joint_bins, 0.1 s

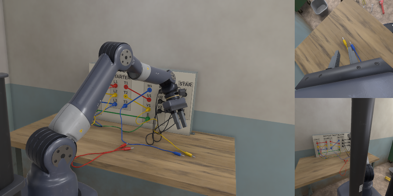R joints 21 48 56 -30 81 103, 542 -299 127, -23 -44 -87, -89 46 0, 28. Torso joints 392. Base. Camera -459 -458 503, 92 30 -25, 32 -94 5

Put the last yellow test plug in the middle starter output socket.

128 128 128 128 128 129 65 128 128 128 128
